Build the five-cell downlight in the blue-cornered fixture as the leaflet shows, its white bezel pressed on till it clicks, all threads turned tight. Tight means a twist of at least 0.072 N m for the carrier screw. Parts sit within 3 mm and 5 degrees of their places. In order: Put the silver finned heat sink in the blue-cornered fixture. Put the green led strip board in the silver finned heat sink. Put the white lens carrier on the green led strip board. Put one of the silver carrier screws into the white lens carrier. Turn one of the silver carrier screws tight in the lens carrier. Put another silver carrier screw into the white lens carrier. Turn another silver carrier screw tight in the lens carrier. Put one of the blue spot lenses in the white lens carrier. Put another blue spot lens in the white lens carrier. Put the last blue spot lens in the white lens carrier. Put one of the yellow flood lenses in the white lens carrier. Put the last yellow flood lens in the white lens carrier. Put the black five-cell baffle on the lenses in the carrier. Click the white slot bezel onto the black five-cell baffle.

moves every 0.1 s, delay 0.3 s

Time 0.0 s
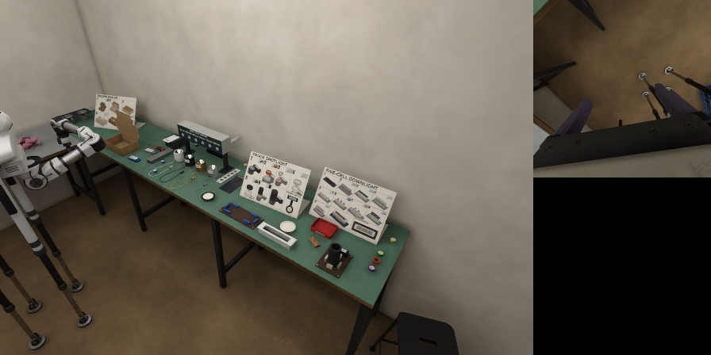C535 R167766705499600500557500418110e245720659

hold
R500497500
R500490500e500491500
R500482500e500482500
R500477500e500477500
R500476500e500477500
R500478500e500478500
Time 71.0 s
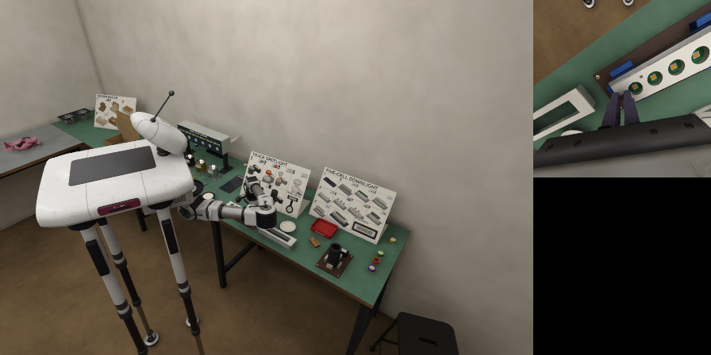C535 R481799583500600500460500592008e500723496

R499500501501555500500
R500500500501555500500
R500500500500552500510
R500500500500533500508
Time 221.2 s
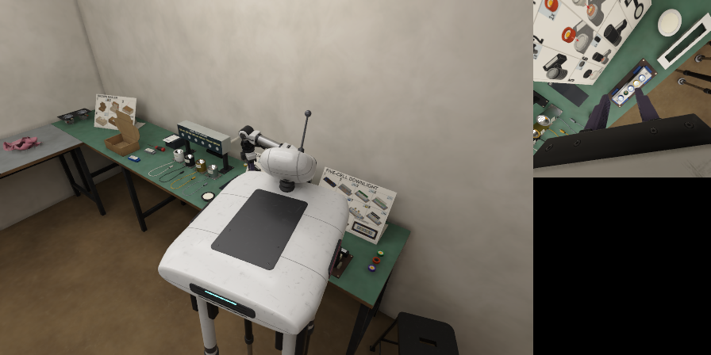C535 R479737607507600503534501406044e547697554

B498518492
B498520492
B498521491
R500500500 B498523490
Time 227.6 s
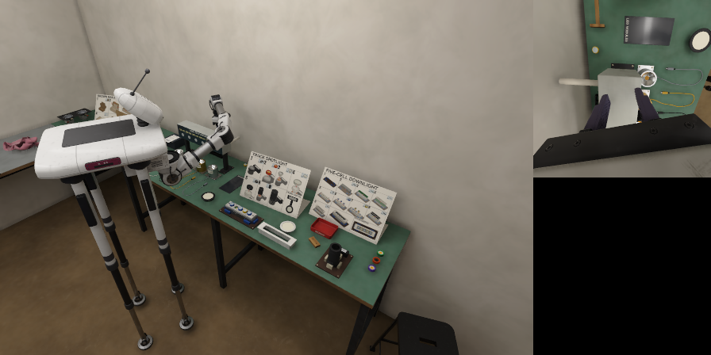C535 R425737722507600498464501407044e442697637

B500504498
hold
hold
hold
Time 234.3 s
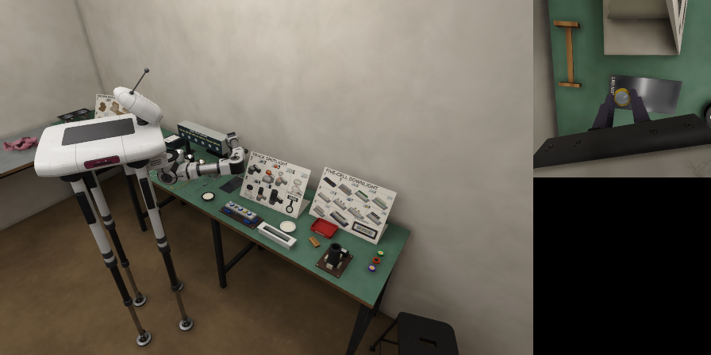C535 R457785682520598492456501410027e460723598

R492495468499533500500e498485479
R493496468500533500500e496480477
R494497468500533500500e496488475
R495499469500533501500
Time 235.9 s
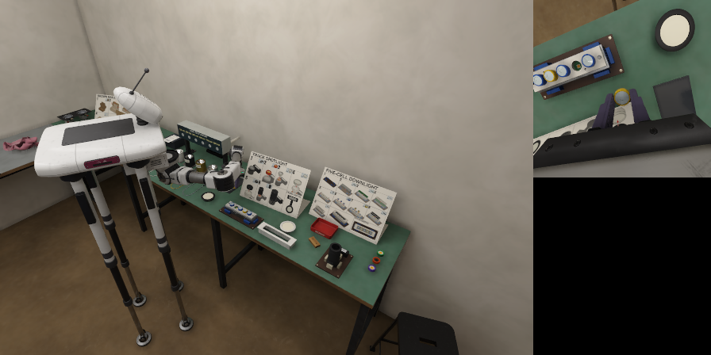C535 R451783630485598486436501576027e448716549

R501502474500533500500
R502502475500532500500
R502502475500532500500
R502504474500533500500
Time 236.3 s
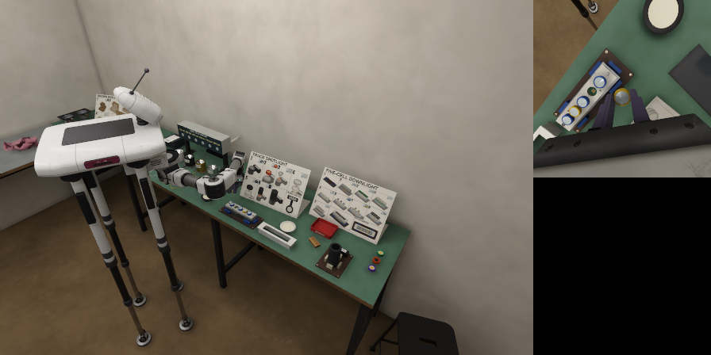C535 R451784619480598496480500598027e438716535

R503505474500533500500
R503507475500531500500e471504476
R502510477500528500500
R502510482500522500500
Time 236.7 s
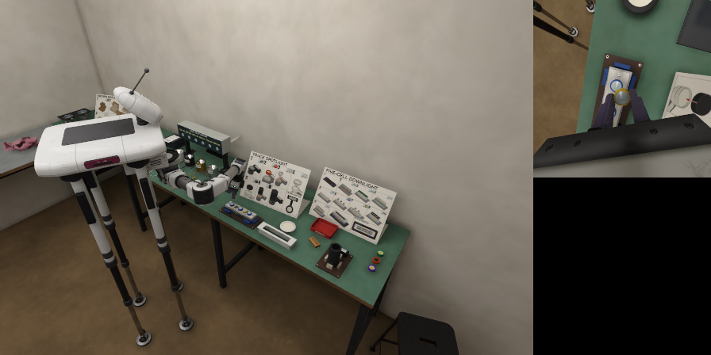C535 R452785608480598506529500596027e426715523

R502507488500514500500
R501503495500507500500
R500501499
hold
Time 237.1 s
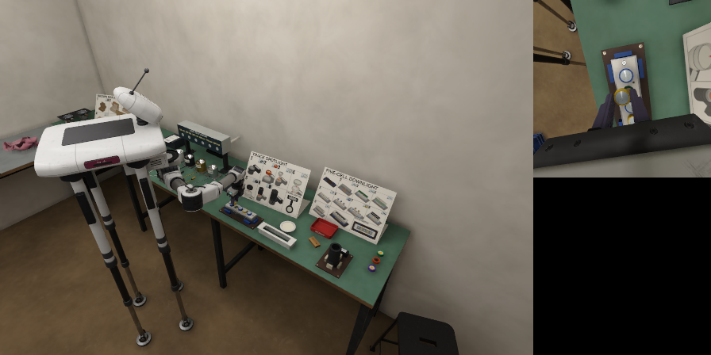C535 R453789600483598512559500581027e416716517

hold
hold
R504509506500500499500
R507517511501500498500
R506516508
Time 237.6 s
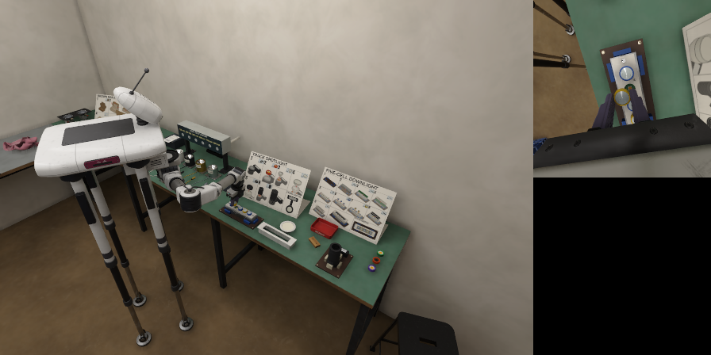C535 R453789600483598513561500580027e416716516

R502511503
R500507500
R500506500
R500507500
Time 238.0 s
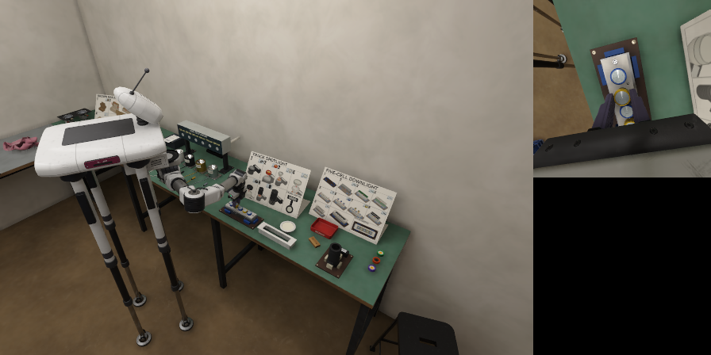C535 R455795603485598513561498580027e420720518

R500507500
R500504500
hold
hold
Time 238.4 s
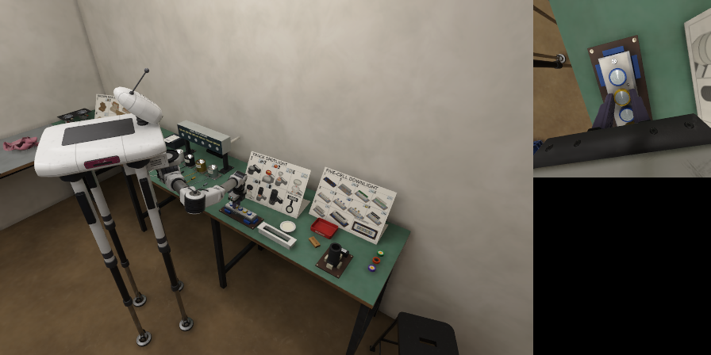C535 R455798603485598514561498580027e420721518

R500503500500500500513
hold
hold
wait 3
R500495500500500500511
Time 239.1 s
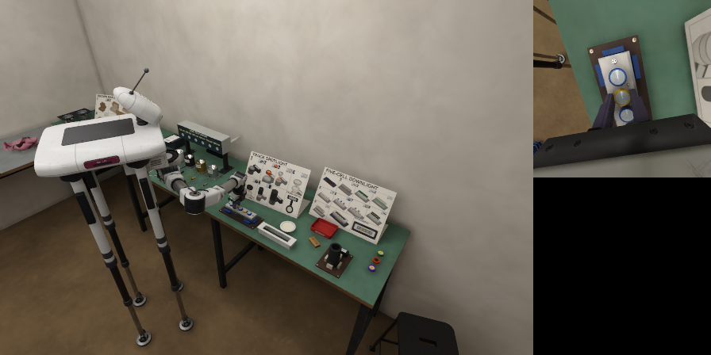C535 R456799603485598514561498580040e420721518

R500485500
R499474503500496499500
R497464506499489497500
R495457510499483496500
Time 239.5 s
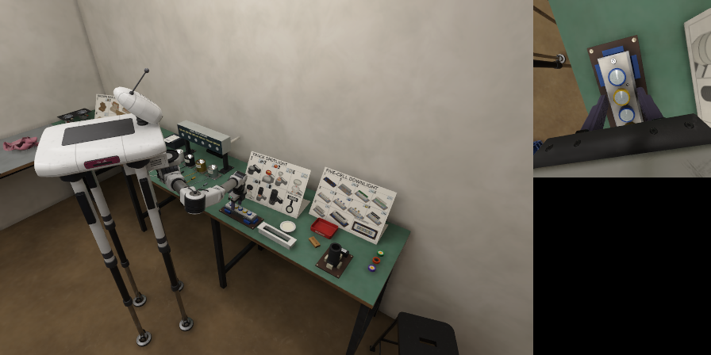C535 R456796603485598514561498580051e420720518

R493453513499479495500e504480508
R492451517499476494500
R492452520500474494500
R492455525500475494500
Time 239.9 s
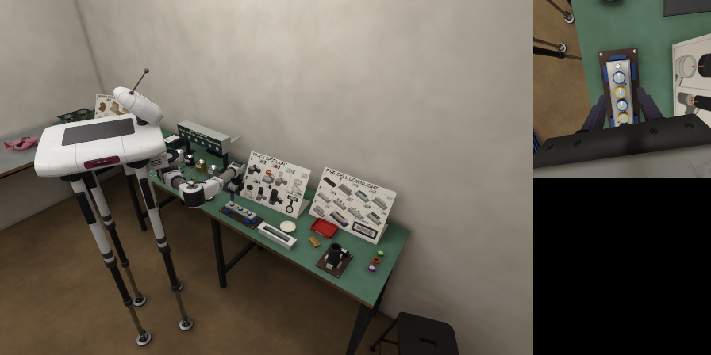C535 R453778607488599509541496591051e420711520

R492458531500476494500
R491463537500477494500
R491469542500478494500
R491473546500479493500e532493538
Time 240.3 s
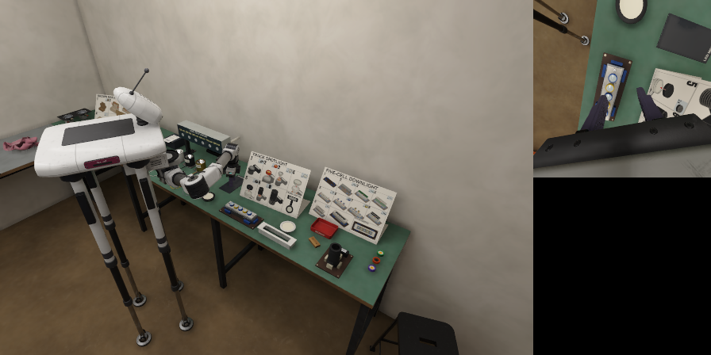C535 R450758617496600506504495600051e425702527

R491476548500480493500e536502542
R491479549500480494500e531497546
R492480549500479495500
R493482546500480495500
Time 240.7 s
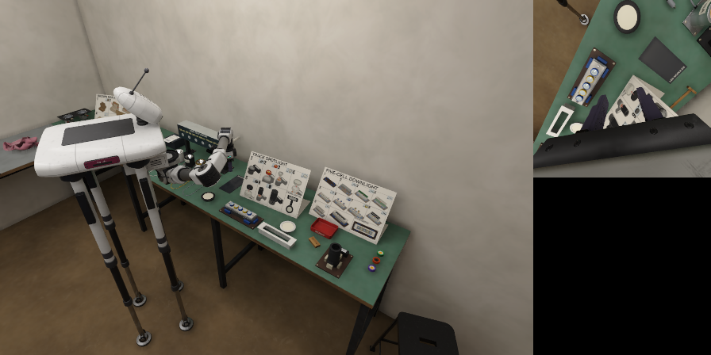C535 R446746636504600505472496596051e438698543

R494485541500482496500
R496491529500487497500
R498496513
hold
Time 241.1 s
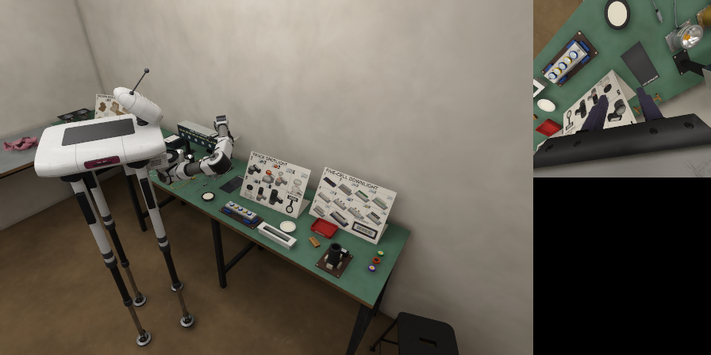C535 R443738656509599506445500584051e447693563

hold
hold
B503502503
B509508512
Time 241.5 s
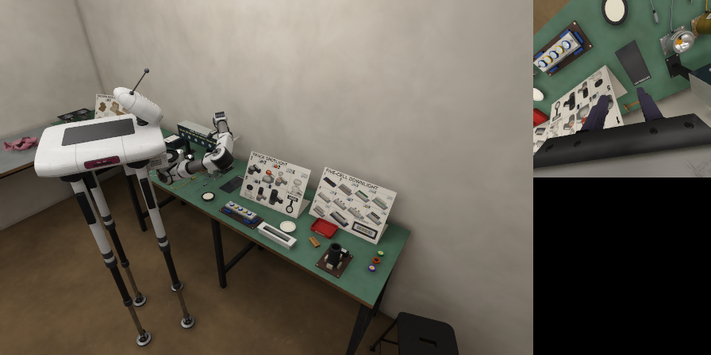C535 R442737659511599507441501581051e447692566

B514513519
B513512517
hold
B501501501
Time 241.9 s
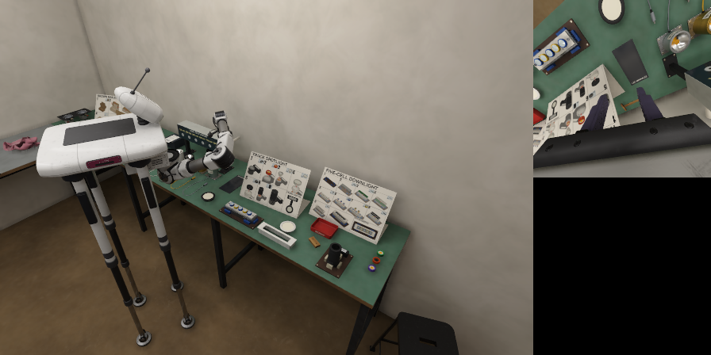C535 R441737667510599508439500579051e449692574

B500499500
B502501502
B503502504
B503503505
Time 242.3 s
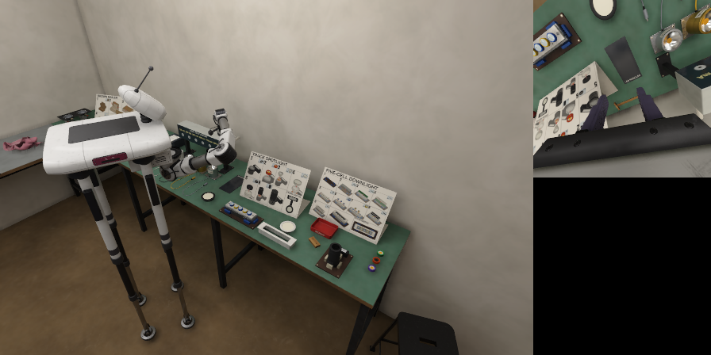C535 R441737670510599508438500578051e450692578

B504503505
B505504506
B506505507
B506505507
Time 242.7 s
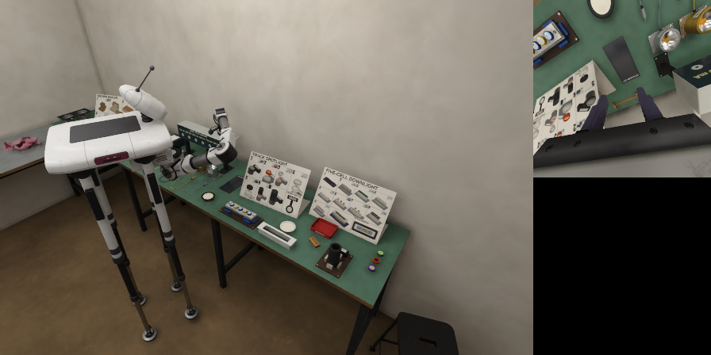C535 R440737674510599508437500577051e451692582

B506505508
B506506509
B507506509
B508507509
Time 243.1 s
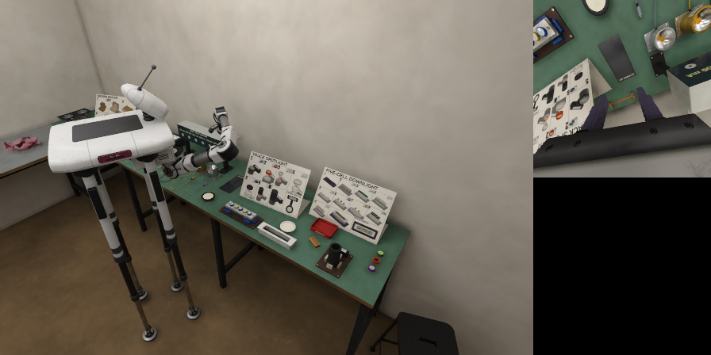C535 R439737680510599508435500576051e452692587

B508507510
B508507510
B508507510
B508507511
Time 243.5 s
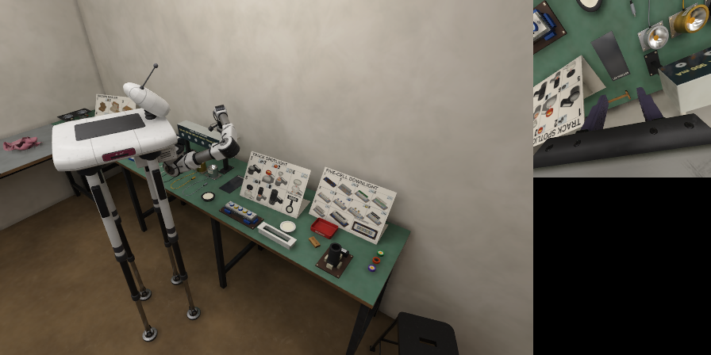C535 R438737687510599508433500574051e453692595

B508507511
B508507510
B508507510
B508506510
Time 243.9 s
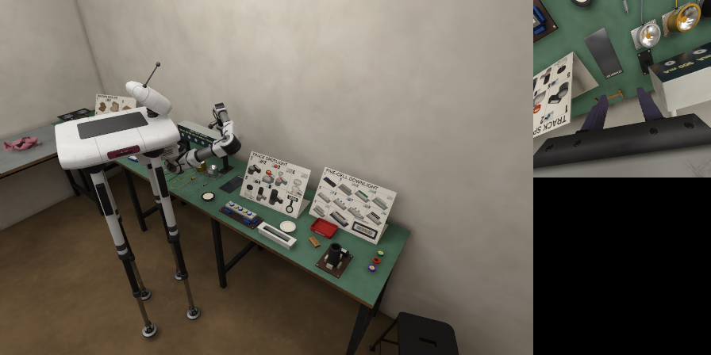C535 R436737695509599508430500572051e454692604

B508506510
B507506510
B507507510
B507506509
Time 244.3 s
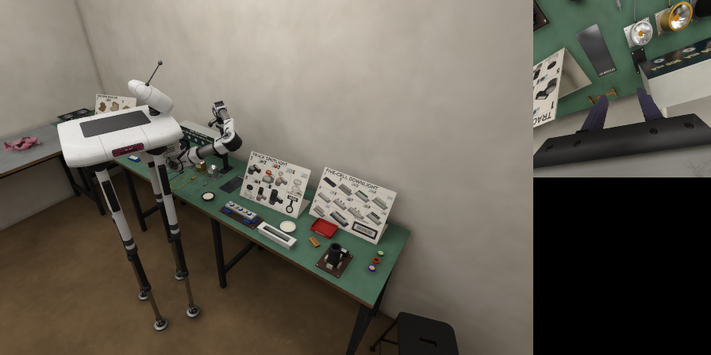C535 R434737703509599509428500570051e455692612

B506505508
B506505507
B505505506
B505504506
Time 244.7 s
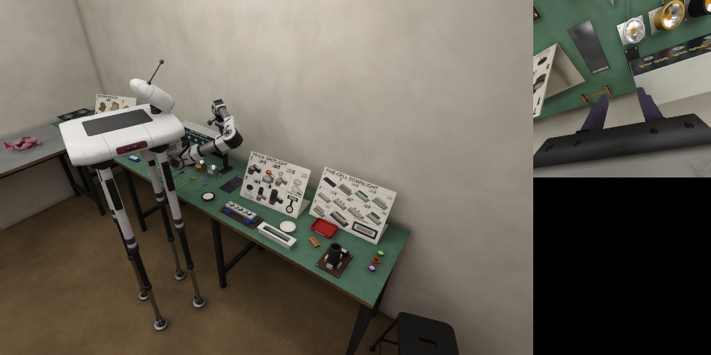C535 R432737710509599509426501568051e456692619

B504503506
B504503505
B503503503
B502502502
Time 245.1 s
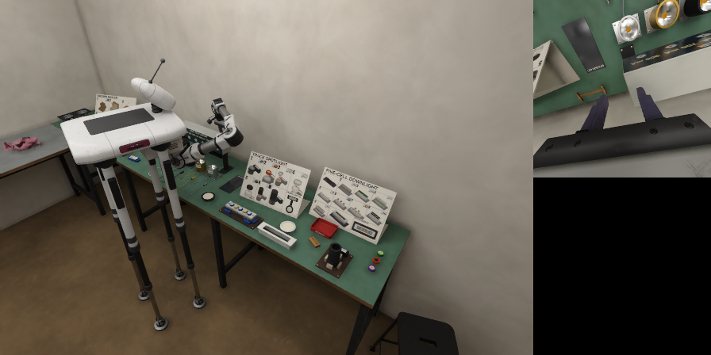C535 R431737714509599509425500566051e456692625

B501501502
hold
hold
hold
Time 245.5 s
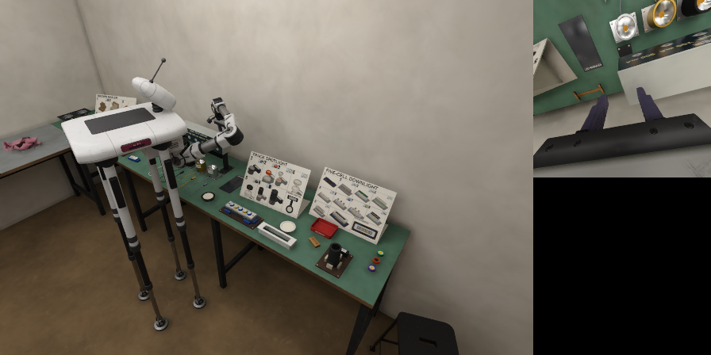C535 R430737716509599509425500566051e456692627

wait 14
R492494517501490498500e507512523
R484489535502480496500e508513542
R479490547503475495500e502505549
R477494550503472495500
R476501550503470495500
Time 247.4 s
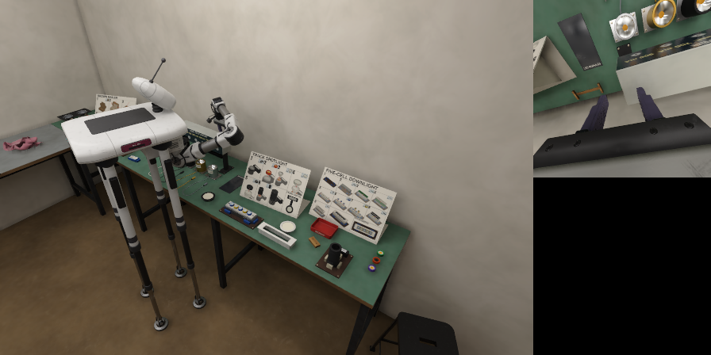C535 R428735721509599511418501558051e458695636

R476508550502469496500
R477509549500468498500
R477505547500467499500
R478503543500466499500
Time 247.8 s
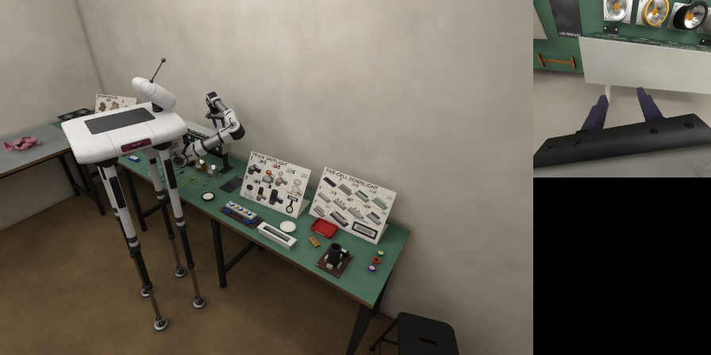C535 R418734742510598519402506520051e456697657

R478505540500466499500
R478512538500466500500
R479521534499467500500
R485531528499473500500
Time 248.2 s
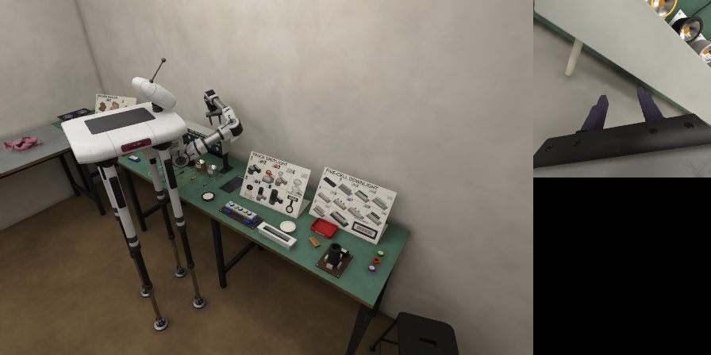C535 R408736762502598521405508470051e451702676

R492539521499479501500
R497541513499486501500
R499539508499492501500
R498533504499495501500e501521504
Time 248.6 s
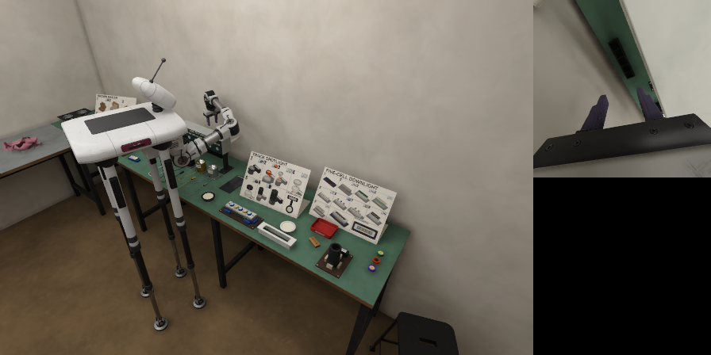C535 R400747775493598518427507432051e446711688

R498529503500496501500e501519503
R498528503500497501500e501517502
R498528502499498501500e500517503
R498529501499498501500e500515502
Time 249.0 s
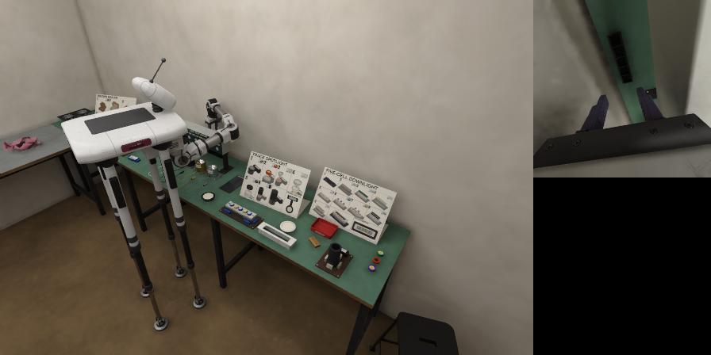C535 R399763779489598515436504423051e447720690

R498530501e501517500
R499529500500499501500e501518500
R499529498499499502500e502515498
R500528497499500502500e502516497
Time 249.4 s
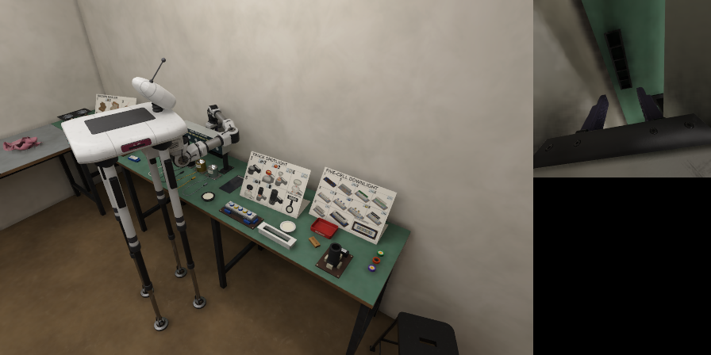C535 R398775779487598513439503421051e447728691

R501524498e503514495
R501518498500500501500
R500512498500500501500
R500506499
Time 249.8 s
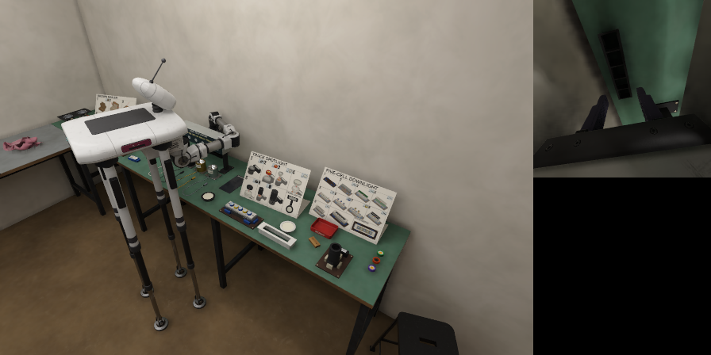C535 R398787779485598512439500421051e447734690

hold
hold
hold
hold
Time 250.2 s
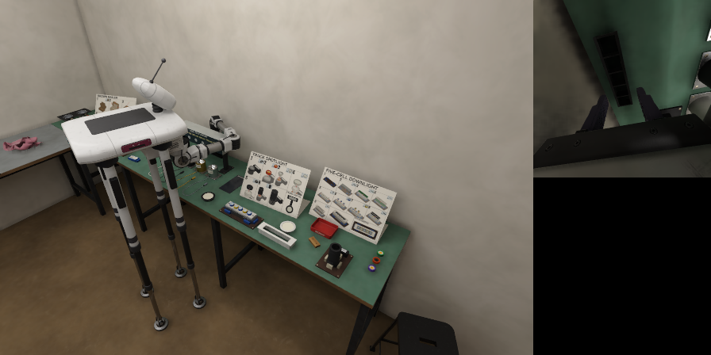C535 R398792778484598512439500421051e448736689

Re501489499
hold
Re498458501
Re494444503
R502498500e491450503
Re489458502
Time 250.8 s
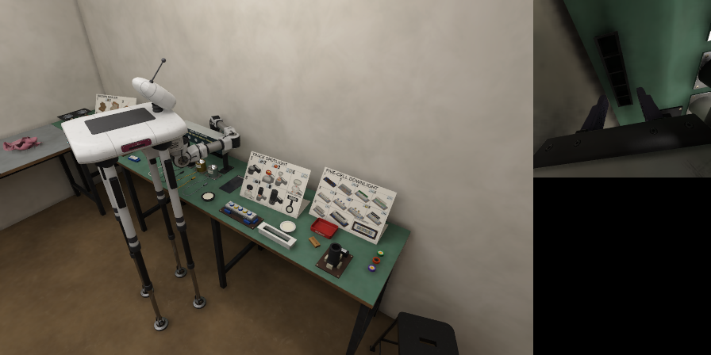C535 R398792778483598512439500421051e447727690

Re485459504
Re482462505
R501499500e481466505
Re479468505
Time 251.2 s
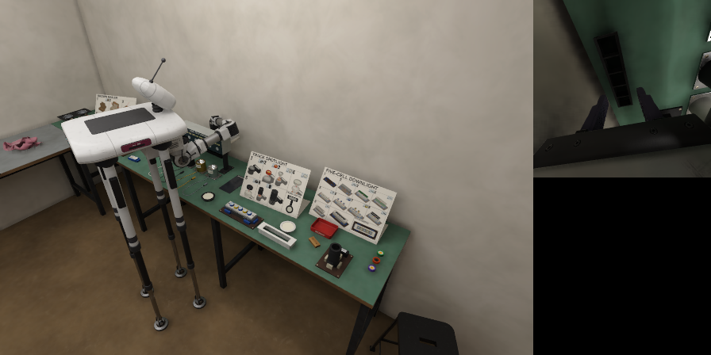C535 R398792778484598512439500421051e442707691

Re477470506
R500499501e476473506
Re477477506
R501499500
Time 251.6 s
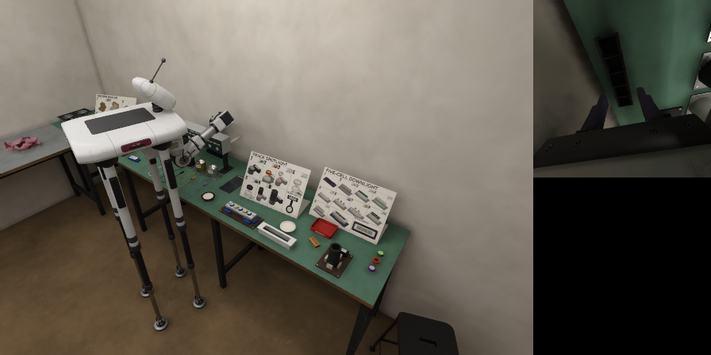C535 R398792778484598512439500421051e433694694

hold
hold
hold
R501516501e505512504
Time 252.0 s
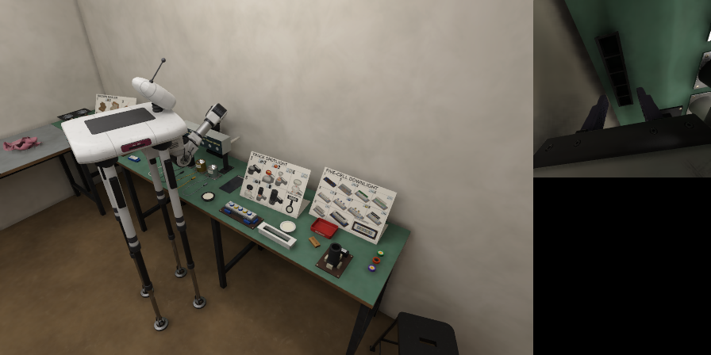C535 R399792778484598512439500421051e427688696

R502532502501501500500e512526506
R503534501e514530506
R502526500500500500500e512525503
R500519500e508519502
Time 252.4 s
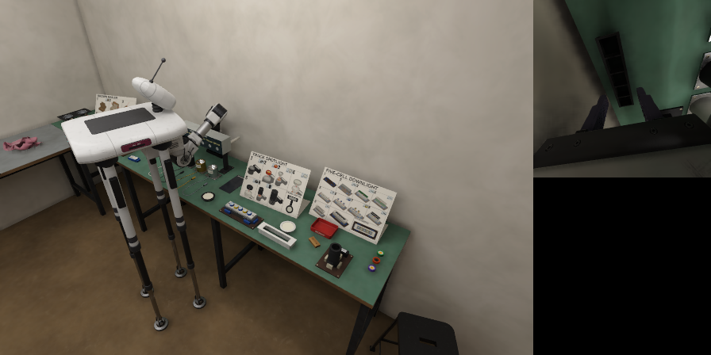C535 R399796778484598512439500421051e430693697

R501515500e505514502
R501508500e503507500
R500502500
hold
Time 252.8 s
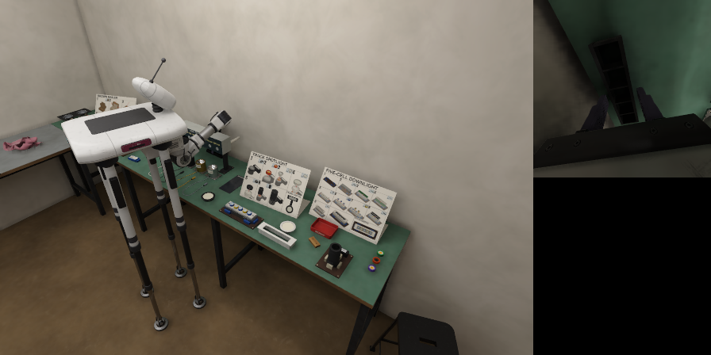C535 R399807779484598513439500421051e434702698

R499500500500500500460
R500500500500500500460
R500500500500500500460
hold
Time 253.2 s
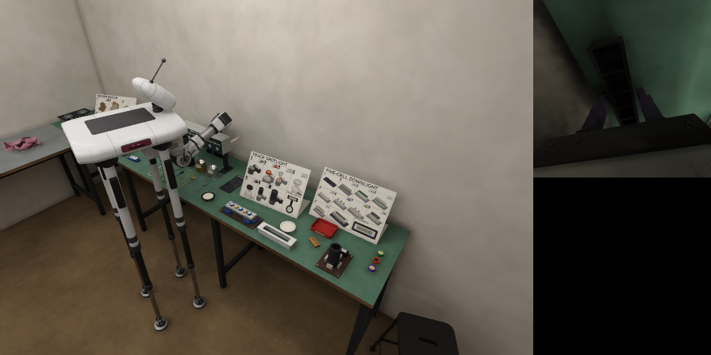C535 R399809779484598513439500421051e434703698

hold
R500500500500500500490
R500500500500500500490
R500500500500500500490
hold
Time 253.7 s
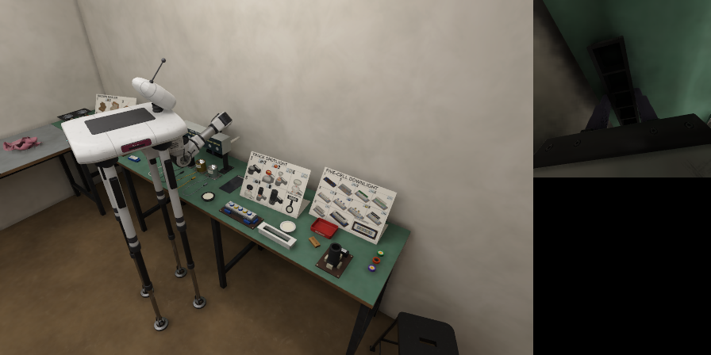C535 R400808779484598513439500421041e434703698

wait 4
R500495500
R500488500e505498495
R500481499e508498492
R500477499e508496490
R500474500e508497490
R499472500e508499491
R499472499500499499500e509502491
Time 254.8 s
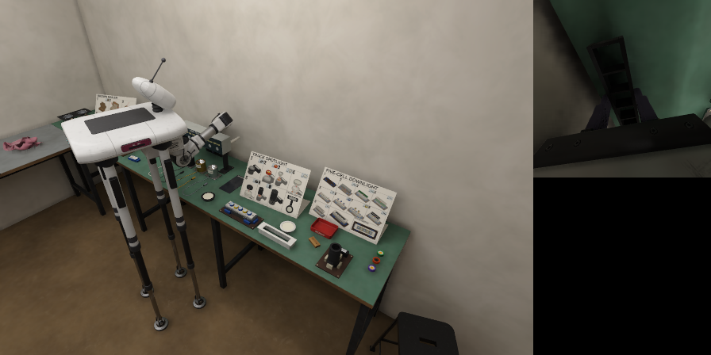C535 R400803778484598513439500421041e436701695

R500472499e510505491
R499472499500500499500e510507492
R500471499e507502493
R500471499e504499495
